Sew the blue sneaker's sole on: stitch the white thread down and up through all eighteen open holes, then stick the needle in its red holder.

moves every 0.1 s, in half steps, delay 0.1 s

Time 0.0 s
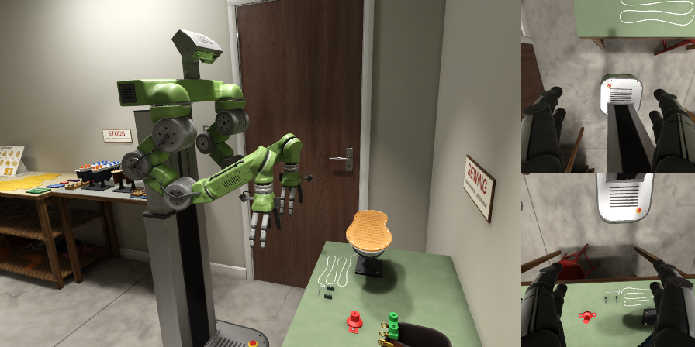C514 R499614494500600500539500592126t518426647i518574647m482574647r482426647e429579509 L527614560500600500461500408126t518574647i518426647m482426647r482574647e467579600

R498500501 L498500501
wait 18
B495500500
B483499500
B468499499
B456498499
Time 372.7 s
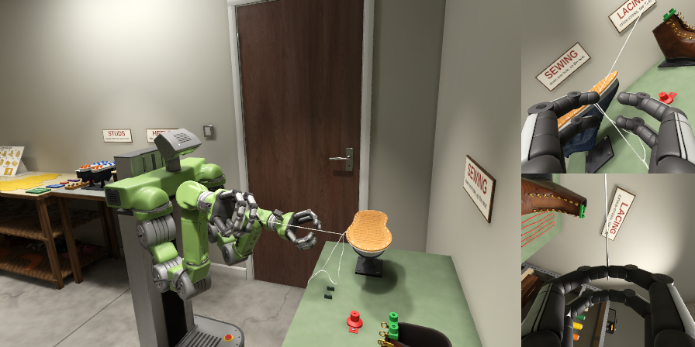C514 R482564410565500424531409526000t518494630i518506631m482506630r482494630e433640473 L540610486577500437457574448022t519519631i518481631m482481631r482519631e464669569

R402442420 L482474475534520469500
R400440421 L486470474532520470500
R400442421 L489474472531518471500
R401440422 L501480464522514477500
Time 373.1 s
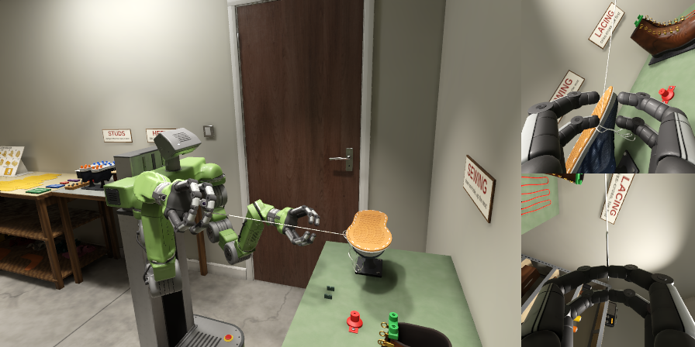C514 R463553394565501424531409526000t518494630i518506631m482506630r482494630e416627460 L537606480569500427468590470022t519519631i518481631m482481631r482519631e467665566

R403442423 L516486458514510483500
R410446429 L528492452
R420452436 L535498451
R435460449 L532498459
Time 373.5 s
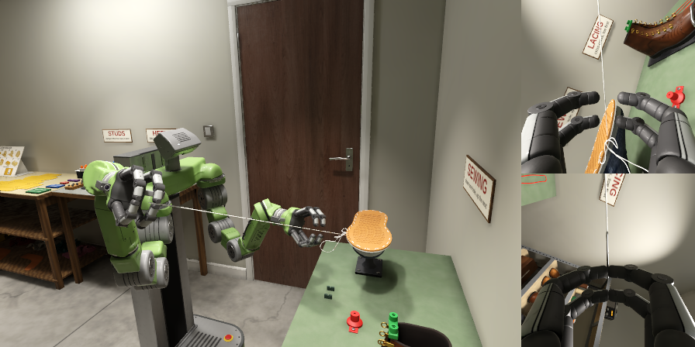C514 R442541376566501425531409526000t518494630i518506631m482506630r482494630e401613452 L543604468566500424474594478022t519519631i518481631m482481631r482519631e471659561

R449468462 L526498470
R464476475 L517498484
R475482483 L506498493
R482488490i500494496m500495498 L502500499
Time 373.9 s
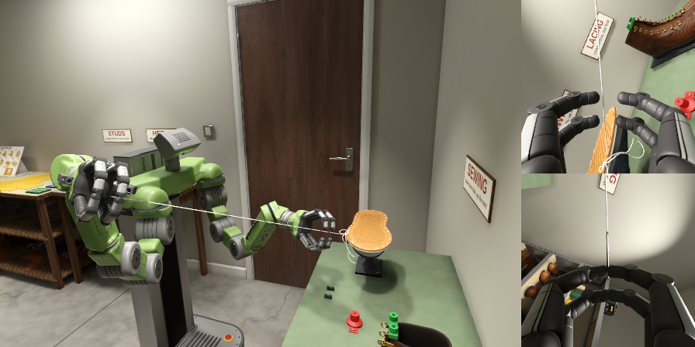C514 R435536370565500424531409526000t518494630i518506631m482506630r482494630e395606450 L546604464566500425474594477022t519519631i518481631m482481631r482519631e473656559

R489494496
R494494501
R497496503
hold
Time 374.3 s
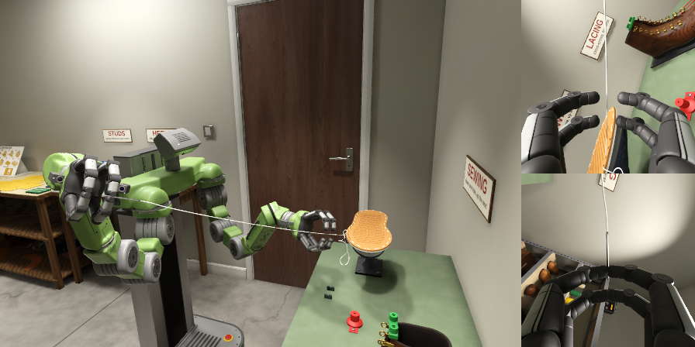C514 R434536369565500424531409526000t518494631i518506631m482506630r482494630e394605450 L546604464566500425474594477022t519519631i518481631m482481631r482519631e473656559

hold
hold
hold
hold
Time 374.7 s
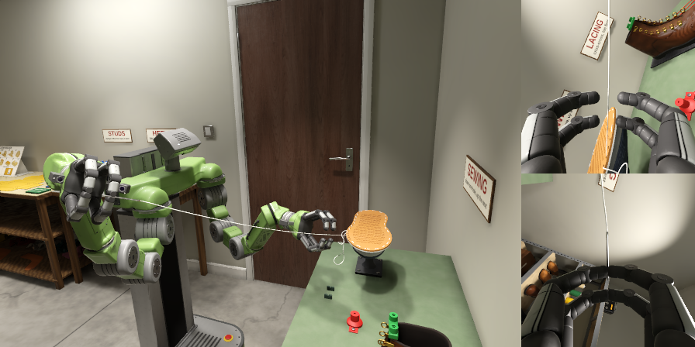C514 R434536370565500424531409526000t518494631i518506631m482506630r482494630e394605450 L546604464566500425474594477022t519519631i518481631m482481631r482519631e473656559

R500496504
hold
hold
hold
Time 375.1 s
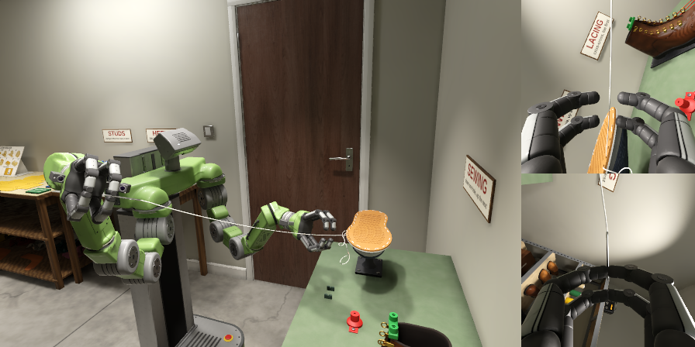C514 R435536370565500424531409526000t518494630i518506631m482506630r482494630e394605450 L546604464566500425474594477022t519519631i518481631m482481631r482519631e473656559

hold
hold
hold
hold
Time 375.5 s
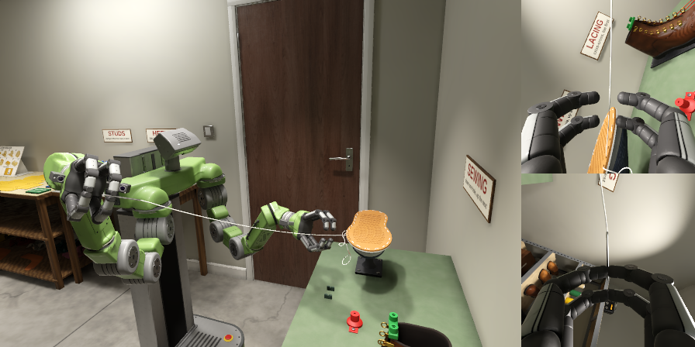C514 R434536370565500424531409526000t518494631i518506631m482506630r482494630e394605450 L546604464566500425474594477022t519519631i518481631m482481631r482519631e473656559

hold
hold
hold
hold
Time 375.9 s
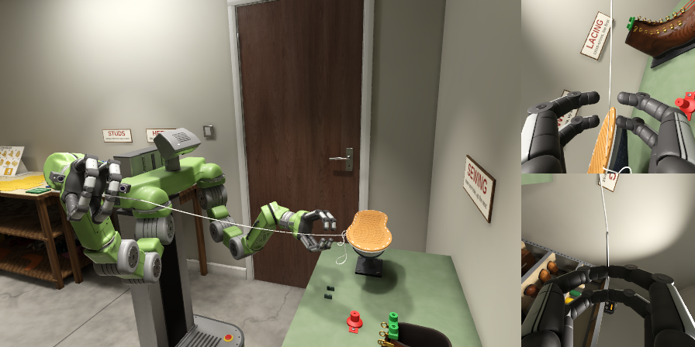C514 R434536370565500424531409526000t518494631i518506631m482506630r482494630e394605450 L546604464566500425474594477022t519519631i518481631m482481631r482519631e473656559

hold
hold
hold
hold
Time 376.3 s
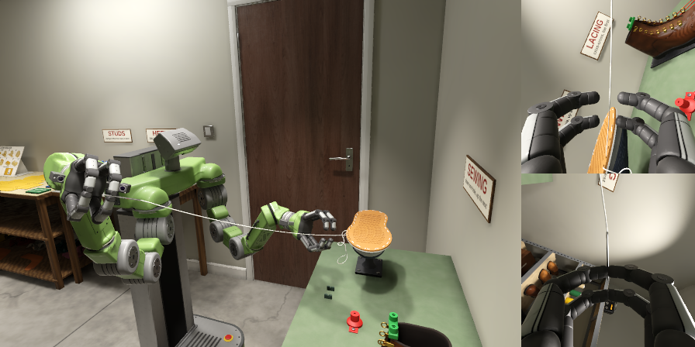C514 R434536370565500424531409526000t518494631i518506631m482506630r482494630e394605450 L546604464566500425474594477022t519519631i518481631m482481631r482519631e473656559

hold
hold
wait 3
Lt500495500i500504500m500503500r500496500
Lt500493500i500506500m500505500r500495500
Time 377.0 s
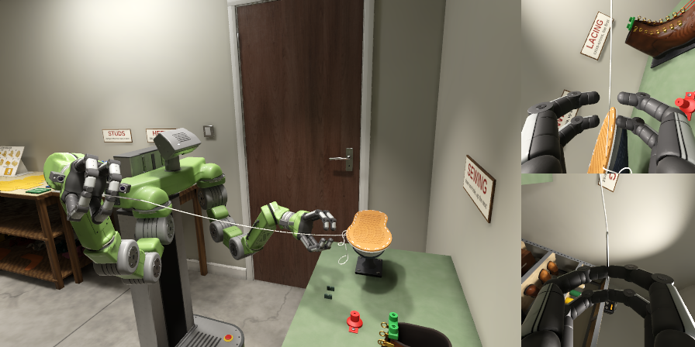C514 R434536370565500424531409526000t518494630i518506631m482506630r482494630e394605450 L546604464566500425474594477020t519518631i518482631m482481631r482518631e473656559

Lm500505500r500495500
Lt500497500i500506500m500505500r500495500
Lt500498500i500506500m500505500r500495500
Lt500497500i500506500m500505500r500495500
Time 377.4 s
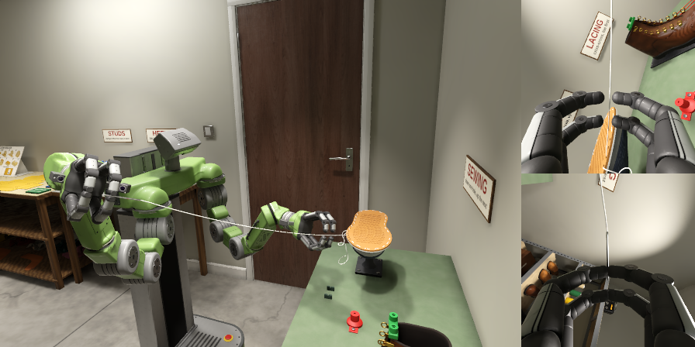C514 R434536370565500424531409526000t518494630i518506631m482506630r482494630e394605450 L546604464566500425474594477006t519512631i518489631m482488631r482512631e473656559

Lt500497500i500506500m500505500r500495500
Lt500496500m500505500r500495500
R502500508501500497500 Lt500496500m500505500r500495500
R511508519504496494500 Lt500495500i500505500m500505500r500494500
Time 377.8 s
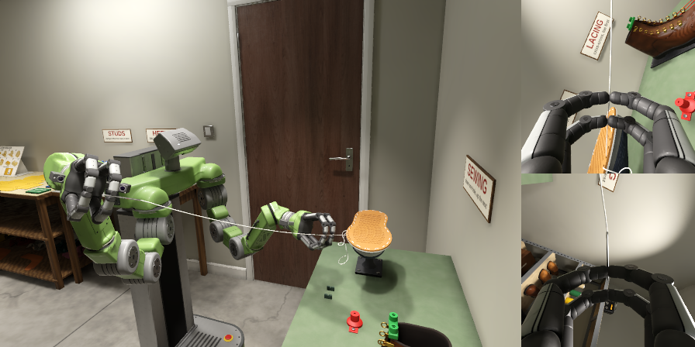C514 R435536370565500424530408526000t518494631i518506631m482506630r482494630e395606450 L546604464566500425474594477000t519507631i518494632m482493631r482506631e473656559

R526516537510492489500 L499492507495502504500t500495499i500506499m500506499r500494499
R546532562519486480500 L499476518478502514500t500495499m500506499
R563542585527482472500 L501456530460502527500t500498498i500504497m500503498r500496497
R573550596532478470500 L503436545440504541500t500495496i500508495m500507495r500492495
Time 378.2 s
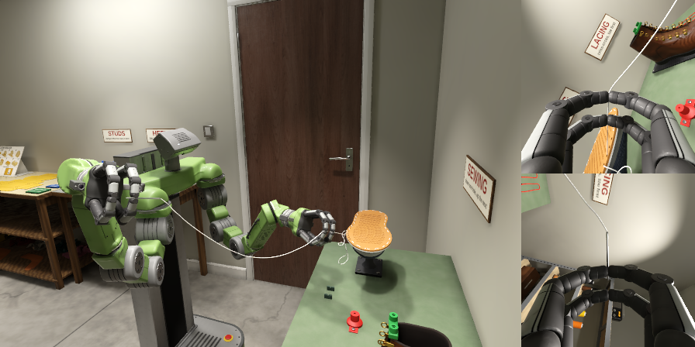C514 R446544385573499432512402513000t518494631i518506631m482506630r482494630e398615454 L547597468565493424460582459000t519506632i518495633m482494633r482505633e474656560

R577552601537476470500 L503418556424508550500t500494495i500510494m500508494r500491494
R577554601539476471500 L504414562420514552500
R577554601539474471500 L507410567423514548500
R578554603540474473500 L508412575434510539500
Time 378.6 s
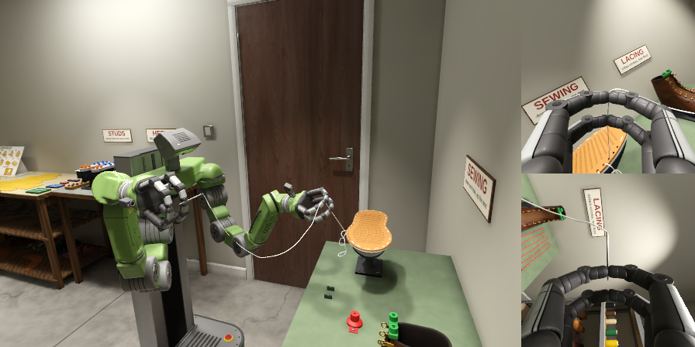C514 R463556406584499445489402485000t518494631i518506631m482506630r482494630e406628463 L548578482564475428434529431000t519506632i518495633m482494632r482505632e477655563

R577554601542476476500 L511410585443506530500
R577556601543476478500 L513410591452504524500
R578554603544474480500 L514408593456502520500
R580554602544474482500 L511408585465500514500
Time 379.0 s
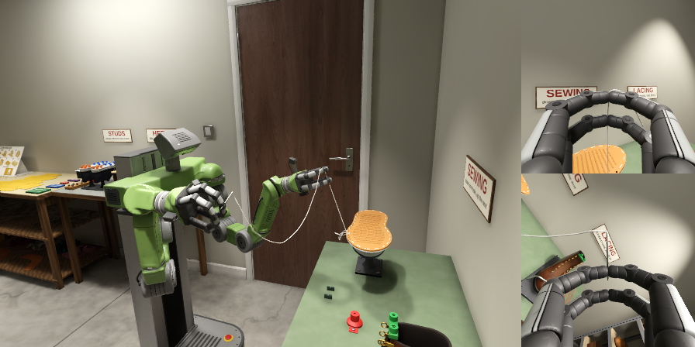C514 R478567425591500458480412457000t518494631i518506631m482506630r482494630e413640474 L551561498567464436430496429000t519506632i518495633m482494632r482505632e481650567

R579556600545474484500 L501408574474500510500
R579556600546474485500 L492412559485500507500
R577554601544476486500 L486420546495500503500
R580556602545476488500 L484426538
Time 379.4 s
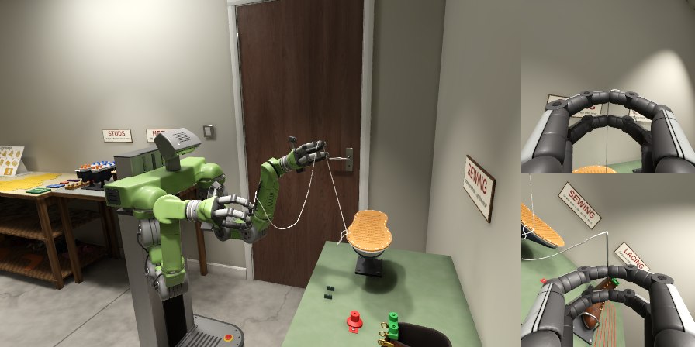C514 R498580450597500476481438424000t518494631i518506631m482506630r482494630e419650487 L550541512569459440430483431000t519506632i518495633m482494632r482505632e485639568

R580556602547476492500 L486434533
R579556600548474494500 L486438531
R579556600548474494500 L486438531
R579554600547476496500 L484436532
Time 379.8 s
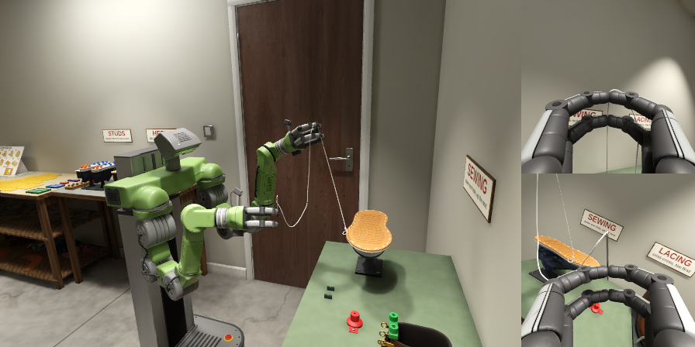C514 R513591469600500492492465407000t518494631i518506631m482506630r482494630e422658499 L547529518569459440430483431000t519506632i518495633m482494632r482505632e488628569

R576554599546476499500 L486436531
R568548590542478501500 L485438529e514448502
R555540572536482501500 L486442526
R534526546522490501500 L487450524
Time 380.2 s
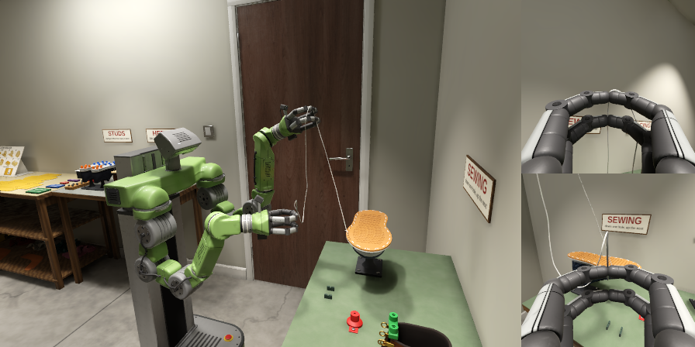C514 R528601488600500507507495400000t518494631i518506631m482506630r482494630e424662507 L545516524569459440430483431000t519506632i518495633m482494632r482505632e490617570

R517514523509494500500 L490458522
R504502509 L490468518
R499498503500498500500 L491476513
L490482511
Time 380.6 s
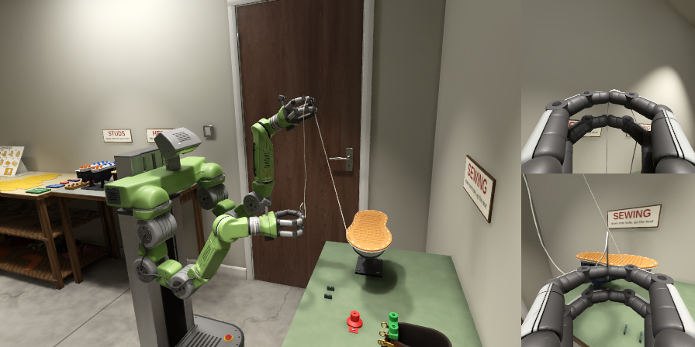C514 R531604491600500509509500400000t518494631i518506631m482506630r482494630e424663507 L545510526569460440430483430000t519506632i518495633m482494632r482505632e491611571

hold
hold
hold
hold
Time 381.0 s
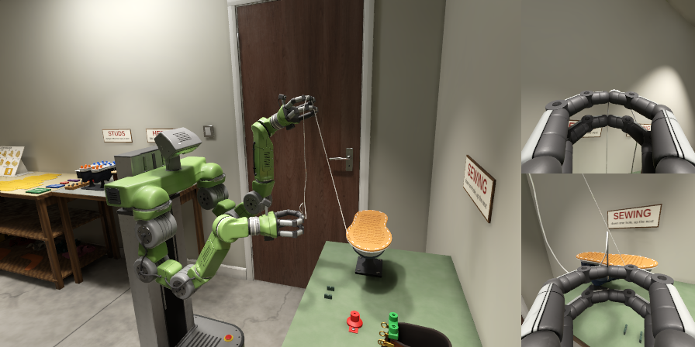C514 R530603491600500509509500400000t518494631i518506631m482506630r482494630e424663507 L544510526569460440430483430000t519506632i518495633m482494632r482505632e491610571

hold
hold
R495496504
hold
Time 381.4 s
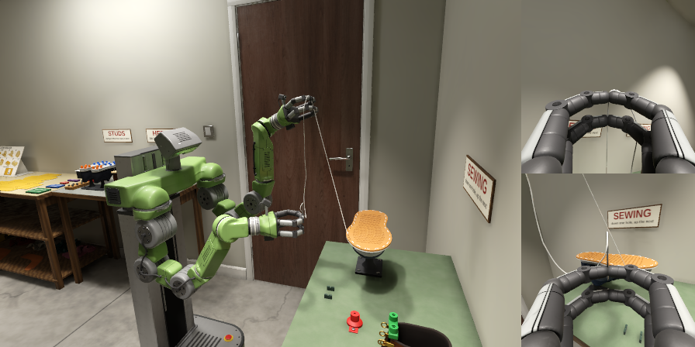C514 R530603491600500510510500400000t518494631i518506631m482506630r482494630e424663507 L544510526569460440430483430000t519506632i518495633m482494632r482505632e491610571

hold
R497498503 L488490512499500498500
L488506517505500502500
L488530526513500509500
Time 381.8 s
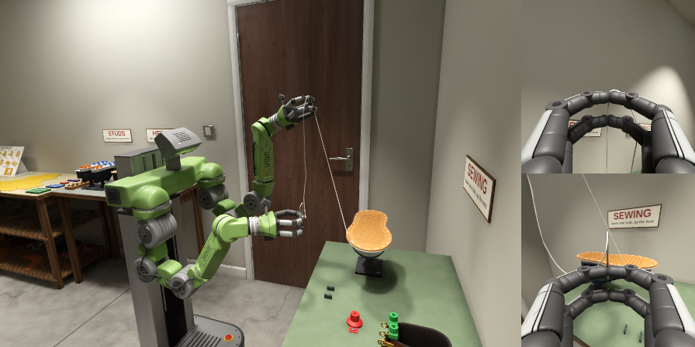C514 R530603491600500510510500400000t518494631i518506631m482506630r482494630e424663507 L544512527570463439431484430000t519506632i518495633m482494632r482505632e490611572

L487564539526498519500
L490598544538496526500
L494620545547498531500
L496626544551500534500
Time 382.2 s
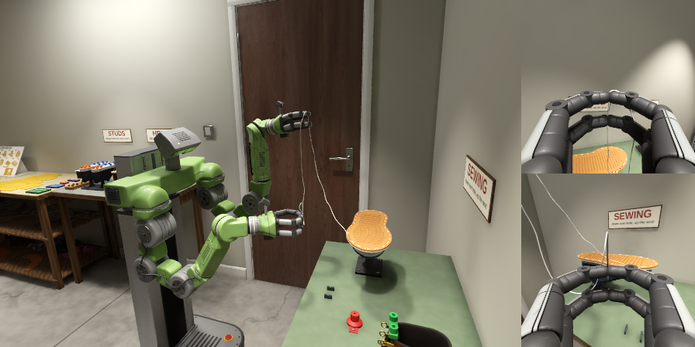C514 R530603491600500510510500400000t518494631i518506631m482506630r482494630e424663507 L542535536575495434434492425000t519506632i518495633m482494632r482505632e489614580

L494624540551502534500
L495622533548502533500e486502533
L499616522546504534500e494500516
L504610509544504535500i500509494e497500503
